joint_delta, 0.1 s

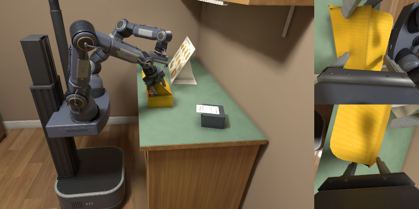R joints 4 16 19 110 -16 33 -95, 484 -109 126, 39 34 -86, 80 34 50, 59. L joints -13 46 31 65 -27 100 -46, 462 12 174, -27 1 -96, -96 1 27, 106. Torso joints 426. Base. Camera 330 -1160 626, 12 86 -50, 99 -12 2

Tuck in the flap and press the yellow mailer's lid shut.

R499500500500499500501499 L502504499502503499502500 B500500500
